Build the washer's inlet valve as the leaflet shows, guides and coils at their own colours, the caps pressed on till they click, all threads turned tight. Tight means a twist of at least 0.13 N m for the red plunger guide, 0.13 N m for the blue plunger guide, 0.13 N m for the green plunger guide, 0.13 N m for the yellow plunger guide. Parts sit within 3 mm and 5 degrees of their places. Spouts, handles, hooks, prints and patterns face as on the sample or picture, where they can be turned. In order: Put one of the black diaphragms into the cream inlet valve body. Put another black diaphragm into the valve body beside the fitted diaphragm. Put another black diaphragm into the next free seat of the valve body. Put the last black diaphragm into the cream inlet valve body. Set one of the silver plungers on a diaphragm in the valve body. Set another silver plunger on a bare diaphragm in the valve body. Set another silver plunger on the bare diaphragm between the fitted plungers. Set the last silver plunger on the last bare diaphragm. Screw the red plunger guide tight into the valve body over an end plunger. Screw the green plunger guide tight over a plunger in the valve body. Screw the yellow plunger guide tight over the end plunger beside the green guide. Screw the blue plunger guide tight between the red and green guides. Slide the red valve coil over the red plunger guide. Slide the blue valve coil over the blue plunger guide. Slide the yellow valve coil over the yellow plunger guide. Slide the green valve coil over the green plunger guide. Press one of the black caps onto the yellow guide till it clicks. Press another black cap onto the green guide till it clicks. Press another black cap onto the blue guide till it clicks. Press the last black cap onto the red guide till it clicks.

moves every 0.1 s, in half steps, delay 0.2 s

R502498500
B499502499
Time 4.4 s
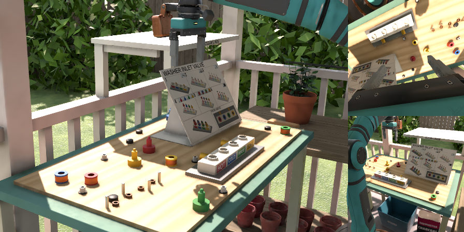C516 R508555570500600500435500424110

B498508497
B495515494
B492523491
B490531488
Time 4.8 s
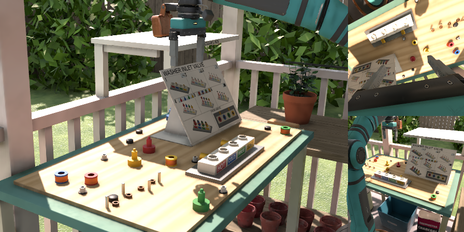C516 R508554569500600500435500424110

B488538486
B486544483
B485550481
B484555479
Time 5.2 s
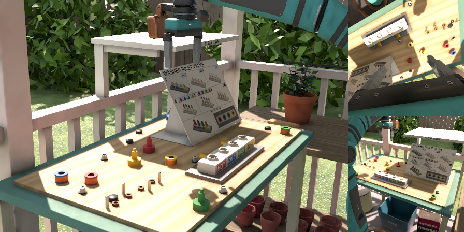C516 R503555559500600500431500427110

B482559477
R502498498 B481563476
B480566475
B479567474
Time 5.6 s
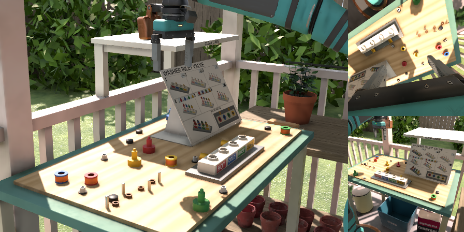C516 R495554544500600500427500432110

B479568474
B479568474
B480568474
B480566474
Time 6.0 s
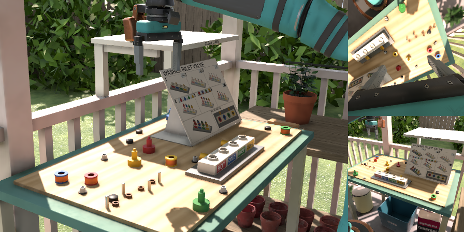C516 R486554530500600500422500437110

B481563476
B482559477
B483555479
B484550481
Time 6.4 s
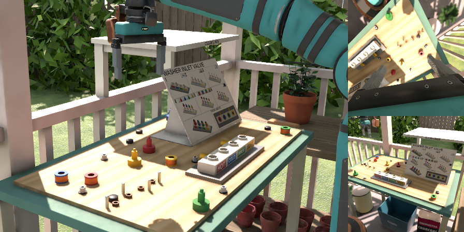C516 R475555516500600500418500443110

B486544483
B489537485
B491531488
B493524491
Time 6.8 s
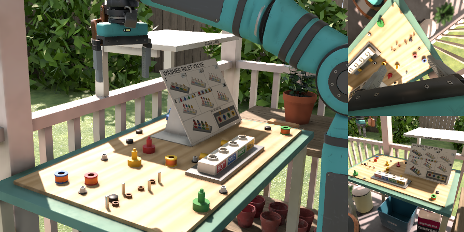C516 R466555505500600500414500448110

B495516494
B497508497
hold
hold
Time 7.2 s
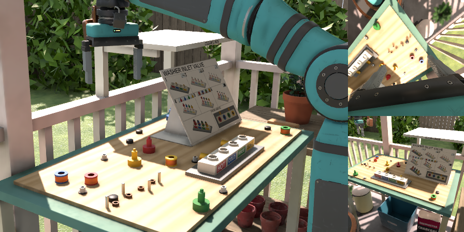C516 R462555501500600500413500450110

hold
hold
R486508503500500500460
R469522510500500500460
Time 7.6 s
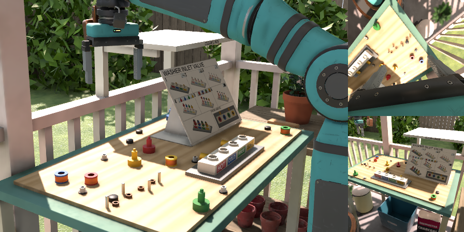C516 R462555501500600500413500450110

R444548520500500500460
R432568523500500500460
R436590521500500500464
R449606516
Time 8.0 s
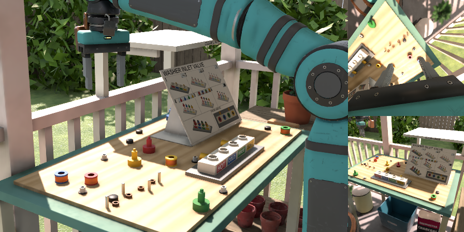C516 R455561504500600500413500450057

R465614511
R473620508
R479622506
R484622505
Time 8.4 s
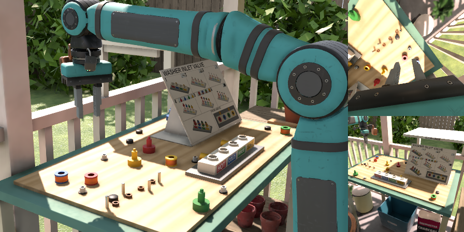C516 R445584507501600500413501450032

R488618505
R492612503
R496590502
R500564500
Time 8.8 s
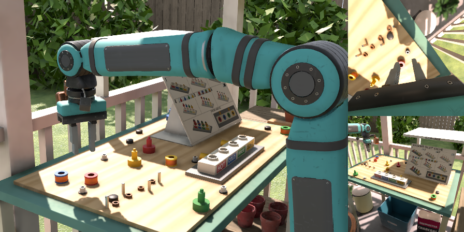C516 R442604508501600500413500450032

R502534498
hold
hold
hold
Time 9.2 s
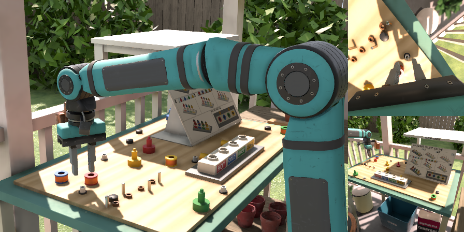C516 R441616508500600500413500450032

hold
hold
R504494500
hold
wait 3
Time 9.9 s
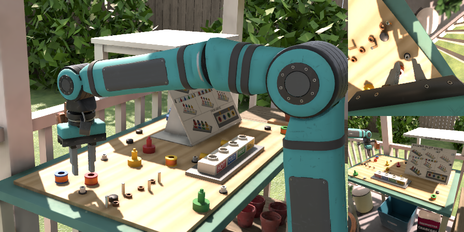C516 R441616508500600500413500450032

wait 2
R502510498
R500524498
R498540496
R496546496
R498540498
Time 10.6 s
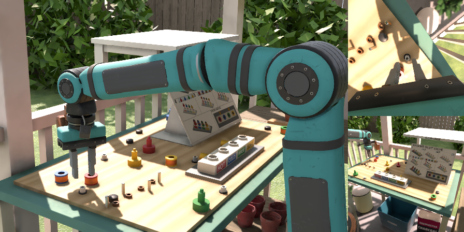C516 R441619508500600500413500450032

R500530498
R502516498
R504506498
hold
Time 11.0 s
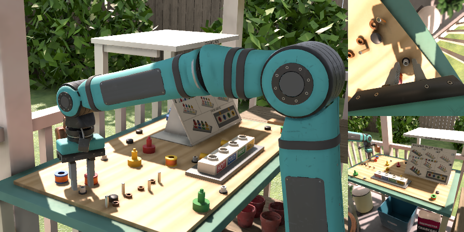C516 R440626508500600500413500450032

R502498500500500502479
hold
hold
R502496500500500500497
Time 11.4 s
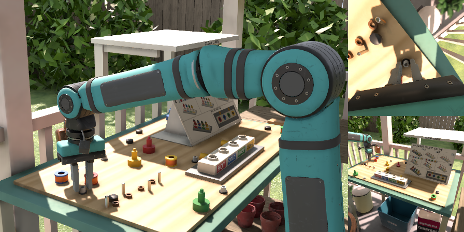C516 R441627508500600500413500450014

hold
R502498500500500500497
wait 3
R504478498
R508458501
R525432508
R547420518
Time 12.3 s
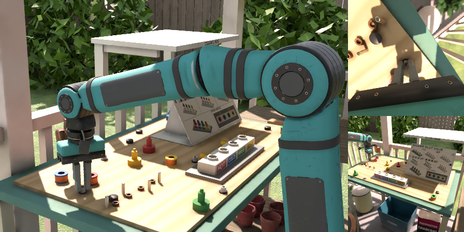C516 R440626508500600500413500450013

R572422530
R589434535
R601448540
R607460543
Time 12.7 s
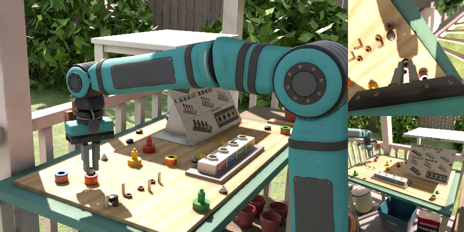C516 R448613511500600500413500450013

R609470545
R611476545
R611480545
R613482545
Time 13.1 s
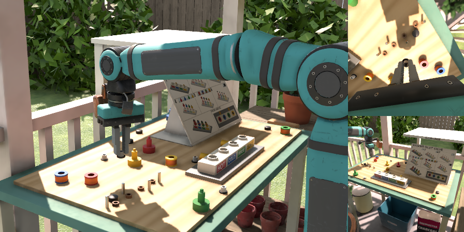C516 R467605519499600500413499450013

R613486545
R613488545
R613490545
R613492545
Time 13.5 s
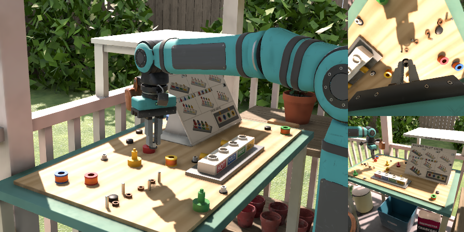C516 R490602528499600499413499450013

R611494545
R611494545
R607500543
R597510538
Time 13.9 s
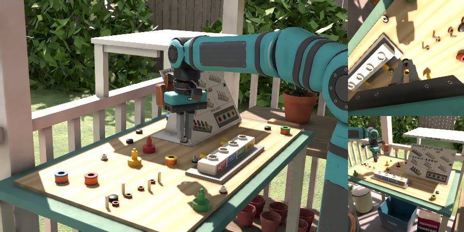C516 R511601537499600499413499450013

R568522528
R537530515
R514524505
hold
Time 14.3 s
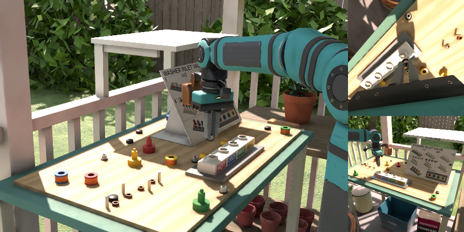C516 R526602543499600500413499450013

hold
hold
hold
hold
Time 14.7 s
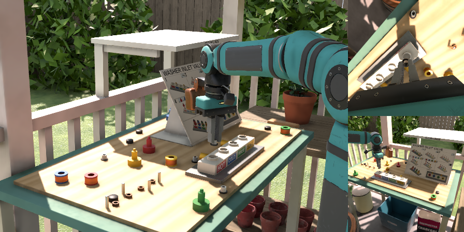C516 R528606544500600500413500450013

R498498496
R496500496
hold
hold
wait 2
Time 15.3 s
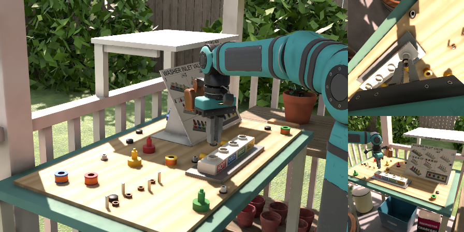C516 R527606543500600500413500450013

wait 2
R502518498
R502538496
R502544496
R500532498
R500522498
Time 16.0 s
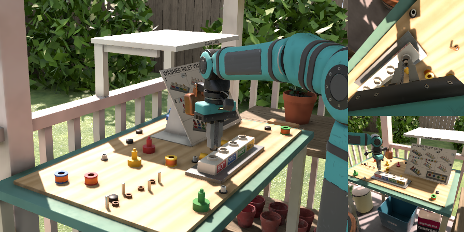C516 R528610543500600500413500450013

R500516498
R500512498
R500508498
R500504498
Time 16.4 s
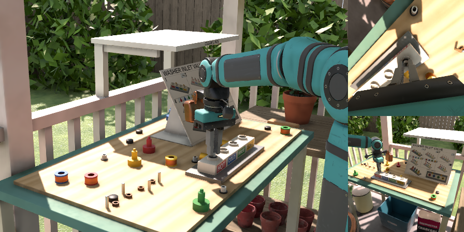C516 R528615543500600500413500450013

hold
hold
hold
R500498498500500500511
hold
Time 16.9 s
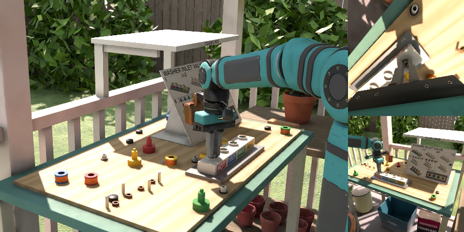C516 R527616543500600500413500450013

hold
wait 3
R500480496
R503466488
R507464458
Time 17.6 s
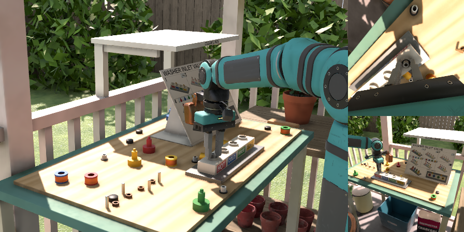C516 R527616543500600500413500450024

R512474427500500500509
R514488401
R517502389
R517518389
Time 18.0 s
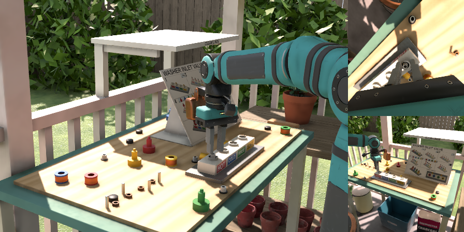C516 R528611537500600500413500450029

R516528399
R512536431
R505538462
R501526486
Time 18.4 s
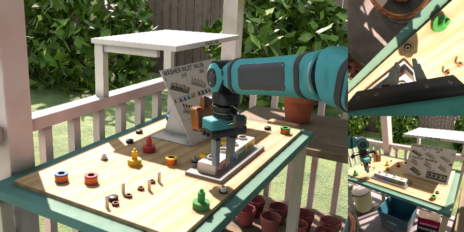C516 R532614515500600500413500450033

hold
hold
hold
R500498498
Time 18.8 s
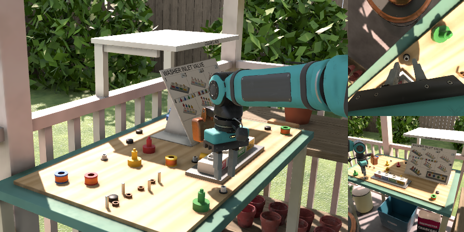C516 R532619512500600500413500450033

hold
hold
hold
R502498498
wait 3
R500516498
R498532496
R498540496
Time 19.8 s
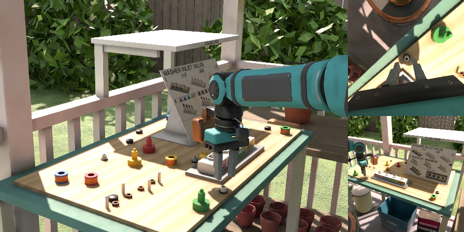C516 R532620512500600500413500450033

R500536496
R500522498
R500510498
hold
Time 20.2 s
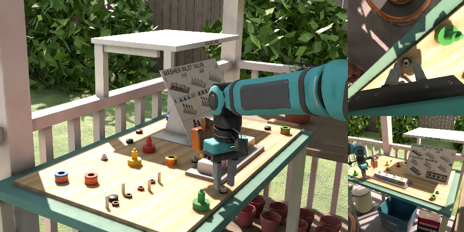C516 R532626512500600499413500450033

hold
R502498498502500500478
hold
hold
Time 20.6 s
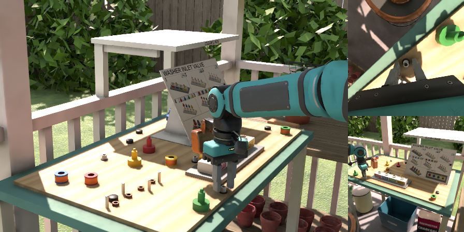C516 R532627512500600500413500450027

R500498498500500500497
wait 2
R502480500
R502458504
R502432520
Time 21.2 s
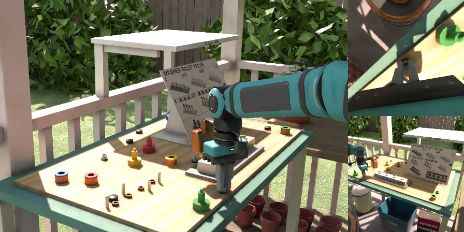C516 R532627512500600500413500450013

R505418541
R507418567
R509426585
R512442601
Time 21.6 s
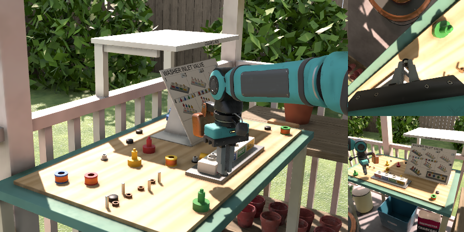C516 R532615517500600500413500450013

R513458609
R515472614
R515482616
R513492609
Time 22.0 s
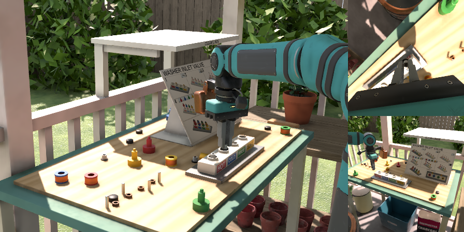C516 R535604539500600500413500450013

R512504599
R509518567
R505528535
R501520510
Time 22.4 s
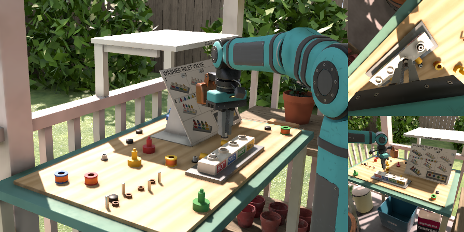C516 R537604556500600500413500450013

hold
hold
hold
hold
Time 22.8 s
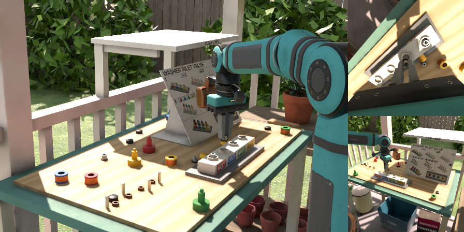C516 R537608559500600500413500450013

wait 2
R500514496
R498528496
R498534496
R500528498
R500520498
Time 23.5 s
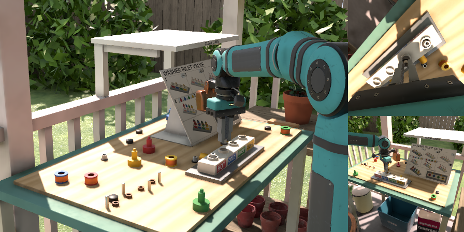C516 R537611559500600500413500450013

R500516498
R500512498
R500508498
hold
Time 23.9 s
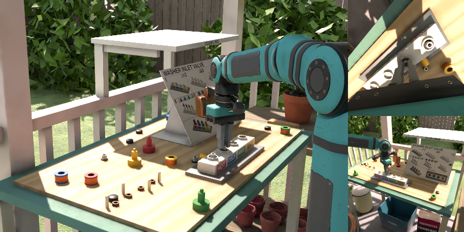C516 R537615559500600500413500450013

hold
hold
R500498498500500500511
hold
hold
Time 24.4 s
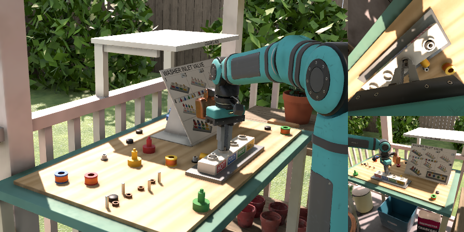C516 R537616559500600500413500450013

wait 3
R496480500500498500500
R486464501500494500500
R453456510500478500500
R422468518500462500509
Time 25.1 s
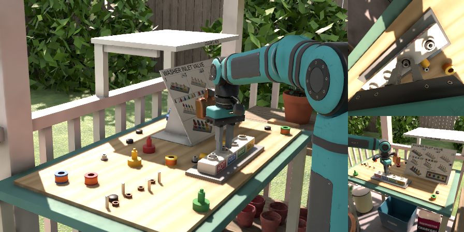C516 R537616559500600500414500450024

R406500524500454500500
R410532521500458500500
R437550513500470502500
R465548507500484502500
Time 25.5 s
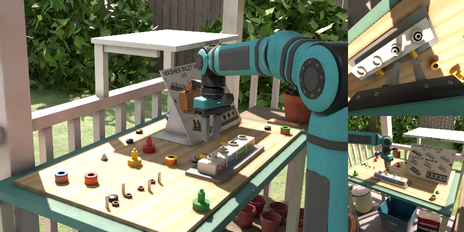C516 R523611563501600500428500431033

R488530501500494502500
hold
hold
hold
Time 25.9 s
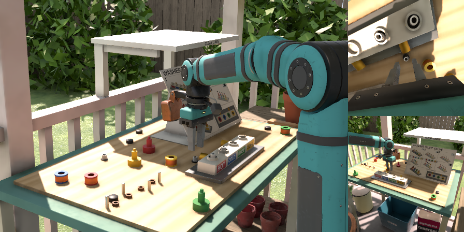C516 R516619564500600500436500424033

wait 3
R502514498
R502530500
R502538500
R500534498
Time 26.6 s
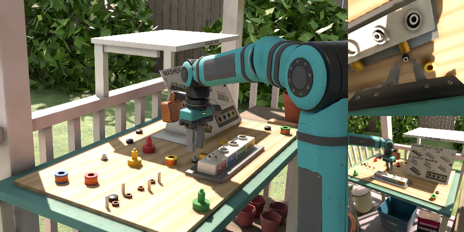C516 R516620564500600500436500424033

R500522498
hold
hold
hold
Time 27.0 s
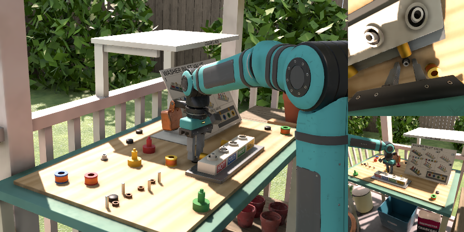C516 R516627564500600500436500424033

R500498498502500500478
hold
hold
hold
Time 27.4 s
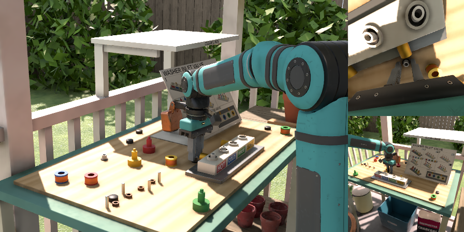C516 R516627565500600500436500424013

hold
R500498498500500500497
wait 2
R502480498
R504458498
R512428501
R522406506
R543400514
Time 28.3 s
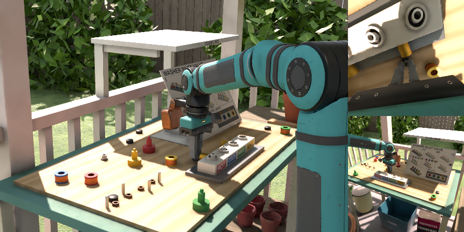C516 R516624565500600500436500424013

R565406519
R586430527
R598454530
R602486532
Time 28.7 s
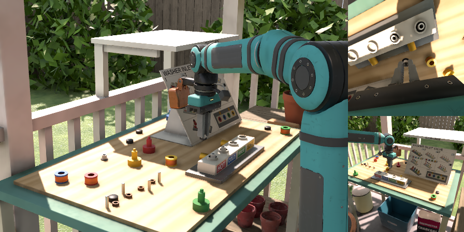C516 R525605568499600500436500424013

R596510530
R569528520
R537534509
R512524501
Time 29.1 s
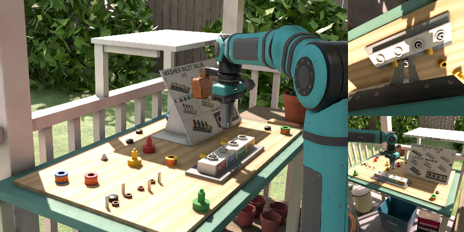C516 R544603574499600500435500424013

hold
hold
hold
R500498498
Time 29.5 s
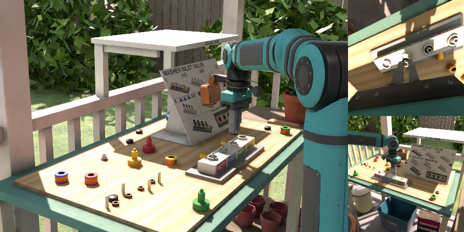C516 R547608574500600500436500424013

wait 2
R498512498
R498526498
R498532498
R500528498
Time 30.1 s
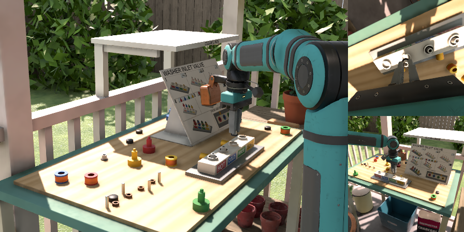C516 R547610575500600500436500424013

R500520496
R500516496
R500512498
R500508498
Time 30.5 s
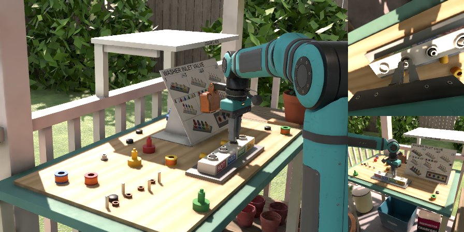C516 R547615574500600500436500424013

hold
hold
R498498498
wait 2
R500498498500500500511
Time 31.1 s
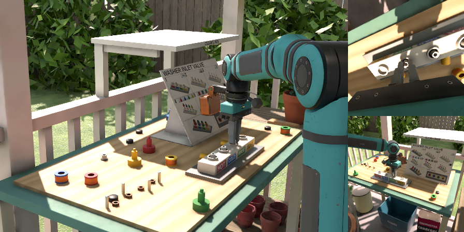C516 R547616574500600500436500424013

hold
hold
hold
hold
